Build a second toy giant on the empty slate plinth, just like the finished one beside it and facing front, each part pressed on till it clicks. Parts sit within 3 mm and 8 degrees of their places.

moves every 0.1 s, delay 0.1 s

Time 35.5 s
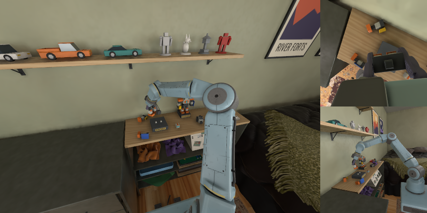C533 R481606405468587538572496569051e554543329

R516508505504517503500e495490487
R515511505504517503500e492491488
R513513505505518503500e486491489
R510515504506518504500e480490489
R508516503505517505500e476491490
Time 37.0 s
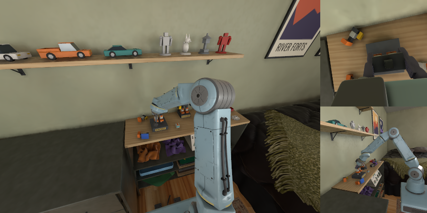C533 R490621408483577562597500526051e538536320

hold
hold
hold
hold
R500501499
hold
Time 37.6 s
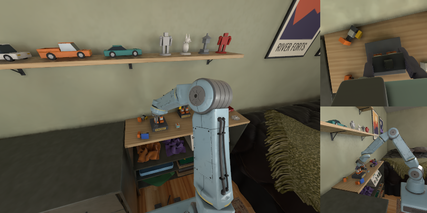C533 R490622408484577562597500526051e537536321

R500504500
R500507500
R500508500
R500507500
R500505500
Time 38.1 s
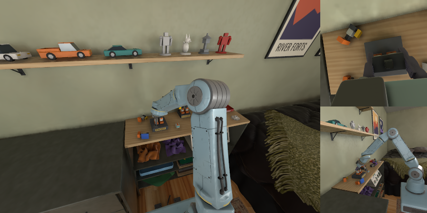C533 R490625408483577562597500526051e535537322

R500503500500501500500
hold
hold
R500505500
R501507500
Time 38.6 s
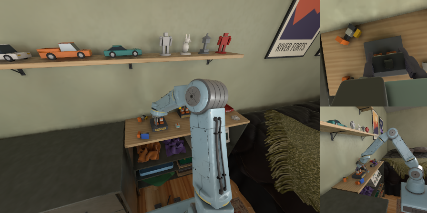C533 R490625408484577562597499526051e535537321

R501508500
R501510501
hold
hold
hold
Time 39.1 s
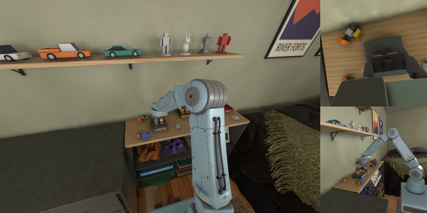C533 R490625408484576562597499526051e534537322

R500511501
R500513501
hold
R500514502
hold
R500514502
hold
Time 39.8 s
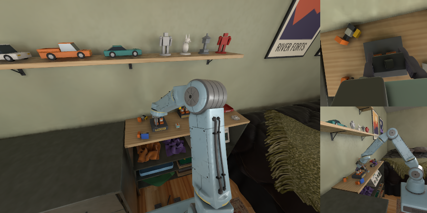C533 R490626408485577562597498526051e534537322

hold
R500509500
R500505500499500501500
R500504500
R500503500500500500514
hold
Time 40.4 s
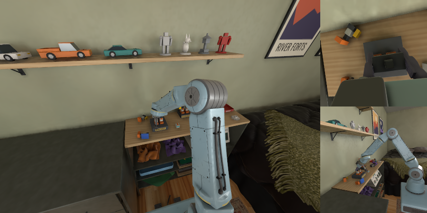C533 R490626408485577563596498526054e534537322

hold
hold
R500502500
R499500499
R499497497
R500489490
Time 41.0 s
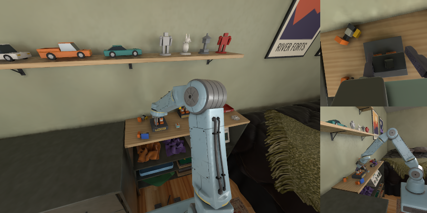C533 R490626407485577562597498526065e534537321

R503481485
R507476485498496499500
R510475487497492498500
R516479492497490497500
R521483496497489497500
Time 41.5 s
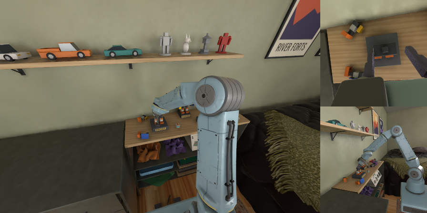C533 R493614401482579559594497534065e544532312

R525486500496489497500
R532488501496488497500
R538491501497488497500
R544493503497488498500
R548495504497487498503
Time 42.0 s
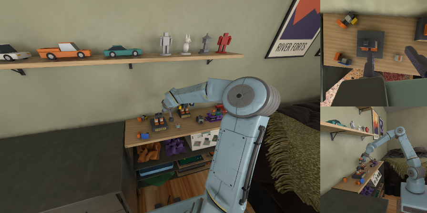C533 R511607400474583550585495553065e567535311

R551499505497487498500
R551501505497487498500
R549502506498488498500
R551504507498488499500
R550506507498488499500
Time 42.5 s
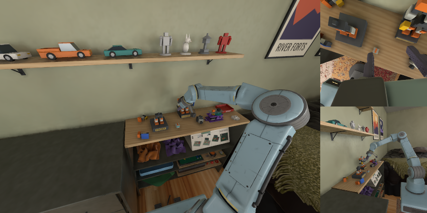C533 R538606403466586539570495572068e591547311

R550508507498488499500
R550510506498488499500
R549512507498488499500e526529507
R547515507499486500500
R546519507499485500500
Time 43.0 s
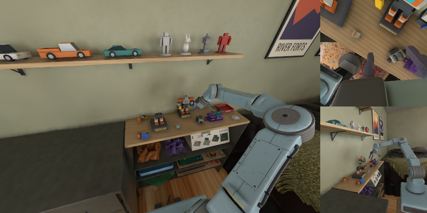C533 R566611407460587527551497586068e606562314

R541523506499484500500
R533527506499483501500
R522527504499484501500
R511524502499488501500
R503514501500492501500
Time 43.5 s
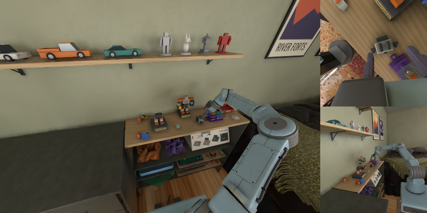C533 R584624410452587512524500597068e611577322

hold
R500501500
hold
hold
R496504500
